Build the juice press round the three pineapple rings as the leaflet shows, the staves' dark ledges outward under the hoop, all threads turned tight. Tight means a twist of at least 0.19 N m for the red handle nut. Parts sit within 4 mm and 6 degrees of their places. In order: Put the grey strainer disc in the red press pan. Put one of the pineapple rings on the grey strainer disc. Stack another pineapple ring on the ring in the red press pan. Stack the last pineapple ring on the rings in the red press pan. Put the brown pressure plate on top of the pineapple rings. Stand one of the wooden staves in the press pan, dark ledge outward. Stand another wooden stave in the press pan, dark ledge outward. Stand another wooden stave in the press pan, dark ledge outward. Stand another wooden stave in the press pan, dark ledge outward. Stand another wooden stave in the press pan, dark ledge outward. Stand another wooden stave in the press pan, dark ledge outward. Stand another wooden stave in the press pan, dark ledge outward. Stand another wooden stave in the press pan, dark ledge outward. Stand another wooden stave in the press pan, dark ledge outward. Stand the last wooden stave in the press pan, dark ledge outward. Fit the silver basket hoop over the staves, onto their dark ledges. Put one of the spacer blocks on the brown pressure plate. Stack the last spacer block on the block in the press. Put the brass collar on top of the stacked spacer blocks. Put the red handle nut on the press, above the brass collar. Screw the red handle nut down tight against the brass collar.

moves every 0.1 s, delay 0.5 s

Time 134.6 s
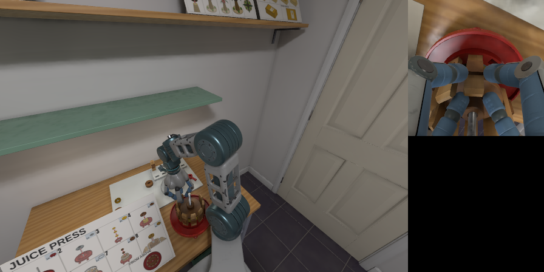C534 R471661359512599491597490522033t500474657i526500657m500526657r474500657e509557326

R483498522497475504500
R477503530497467505500
R472508535498461506500
R470512536498458506500
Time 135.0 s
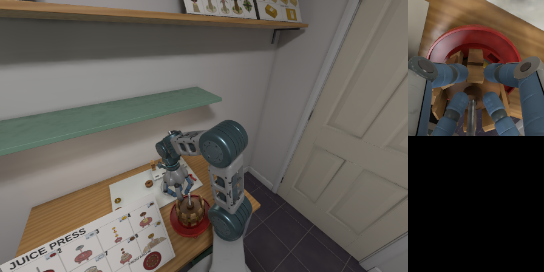C534 R470655360512599491596491525033t500474657i526500658m500526658r473500658e511556325

R469515536499458507500
R468516537499458507500
R469515537500457506500
R469515537501457506500
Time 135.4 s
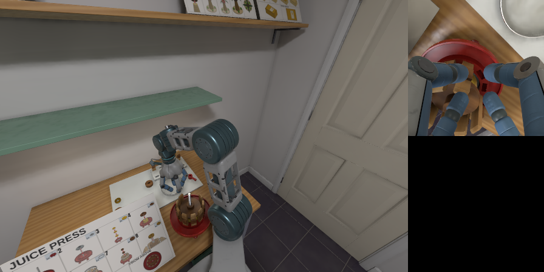C534 R461654370510599491577498564033t500474657i526500658m500526658r473500658e502560334

R468513537501457506500
R468510538501457506500
R468505538502457506500e479532523
R468499537504457505500e479534520
